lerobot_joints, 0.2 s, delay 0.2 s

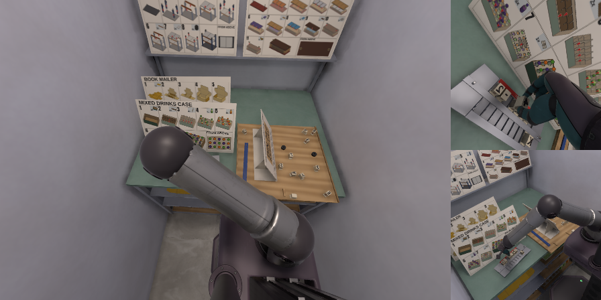R joints -68 56 -22 90 -26 22 64, 445 386 87, -8 -22 -97, 96 23 -13, 9, tips 15 31 124, 15 64 125, 7 45 63, -10 42 56, -22 42 51. Torso joints 820. Base. Head 3 57. Camera 12 161 842, 54 2 -84, 5 -100 0
{"j1.pos": -68.4, "j2.pos": 56.3, "j3.pos": -21.8, "j4.pos": 90.5, "j5.pos": -26.2, "j6.pos": 21.8, "j7.pos": 63.6, "grip.pos": 9, "thumb_x.pos": 15.0, "thumb_y.pos": 30.6, "thumb_z.pos": 124.1, "index_x.pos": 15.3, "index_y.pos": 63.8, "index_z.pos": 125.5, "middle_x.pos": 6.9, "middle_y.pos": 45.1, "middle_z.pos": 62.7, "ring_x.pos": -10.0, "ring_y.pos": 42.0, "ring_z.pos": 56.0, "little_x.pos": -21.9, "little_y.pos": 42.2, "little_z.pos": 50.8, "t1.pos": 820.1, "forward.pos": 0.0, "left.pos": 0.0, "turn_left.pos": 0.0, "pan.pos": 2.8, "tilt.pos": 57.3}

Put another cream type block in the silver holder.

{"j1.pos": -69.5, "j2.pos": 59.5, "j3.pos": -22.9, "j4.pos": 86.3, "j5.pos": -23.2, "j6.pos": 26.6, "j7.pos": 68.2, "grip.pos": 0, "thumb_x.pos": 16.9, "thumb_y.pos": 49.4, "thumb_z.pos": 118.1, "index_x.pos": 18.1, "index_y.pos": 46.1, "index_z.pos": 119.6, "middle_x.pos": 6.9, "middle_y.pos": 45.2, "middle_z.pos": 62.6, "ring_x.pos": -10.4, "ring_y.pos": 41.5, "ring_z.pos": 56.7, "little_x.pos": -21.6, "little_y.pos": 42.2, "little_z.pos": 50.7, "t1.pos": 820.1, "forward.pos": -0.2, "left.pos": 0.2, "turn_left.pos": 0.0, "pan.pos": 2.7, "tilt.pos": 57.3}
